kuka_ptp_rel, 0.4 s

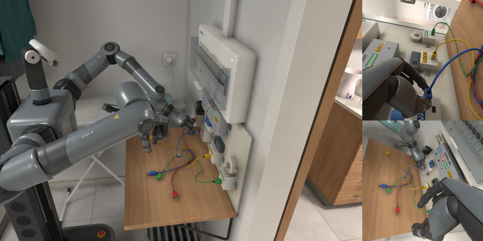R joints 107 110 -84 100 -50 79 140, 455 -301 334, 4 -7 -100, 58 81 -4, 18, tips 17 22 123, 26 70 125, 6 44 75, -13 40 67. L joints 114 64 -116 107 -165 14 -119, 661 73 134, 72 0 -70, -30 90 -31, 5, tips 17 -31 123, 25 -60 125, 6 -45 63, -14 -43 57. Torso joints 594. Base. Camera 420 -981 815, 15 85 -50, 99 -16 3

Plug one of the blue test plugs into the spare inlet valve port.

R: PTP_REL {A1 0.01, A2 0.07, A3 0.01, A4 0.04, A5 0.02, A6 0.01, A7 -0.02}
R: GRIP(18.3)
L: PTP_REL {A1 -0.05, A2 -0.14, A3 0.03, A4 -0.22, A5 0.00, A6 -0.07, A7 0.01}
L: GRIP(0.0)
